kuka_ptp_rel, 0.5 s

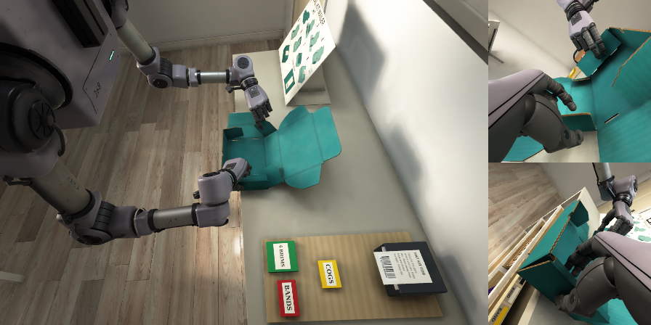R joints -15 5 108 -134 73 84, 349 -87 844, 35 4 -94, 6 100 7, 38, tips 15 21 124, 23 73 125, 5 73 125, -11 40 66, -27 38 60. L joints 1 16 81 -99 72 74, 442 140 865, 31 -39 -87, -6 90 -43, 18, tips 15 -24 125, 22 -70 126, 5 -44 74, -11 -40 66, -27 -38 60. Torso joints 673. Base. Camera 389 -488 1559, -3 55 -83, 100 -6 -8

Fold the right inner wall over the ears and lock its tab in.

R: GRIP(22.6)
R: SET_index({index_x 0.1, index_y -1.1, index_z 0.3})
L: GRIP(5.3)
L: SET_thumb({thumb_x 0.3, thumb_y -8.6, thumb_z 0.0})
L: SET_index({index_x -1.3, index_y 10.7, index_z 0.6})
